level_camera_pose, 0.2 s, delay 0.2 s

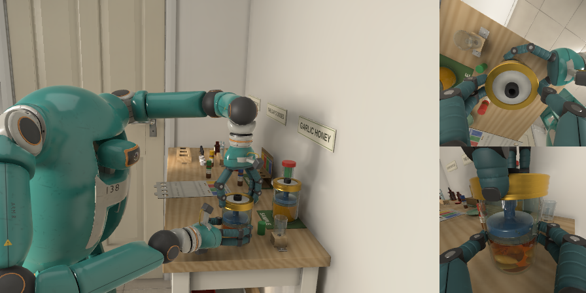R 60 421 842, 71 11 70, 70 -1 -71, 73, tips 0 -46 145, 12 45 147, -12 45 147. L 63 342 843, 0 100 0, -84 0 -54, 79, tips 0 47 145, 12 -48 147, -12 -49 147. Base. Camera 466, 1 23 97, 100 -4 0
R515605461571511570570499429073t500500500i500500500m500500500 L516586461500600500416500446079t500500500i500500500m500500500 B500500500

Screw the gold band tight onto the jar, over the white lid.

R515605461570511570571499429059t500548485i500461491m500460490 L515587461501600501400501491064t500452486i500540492m500540492
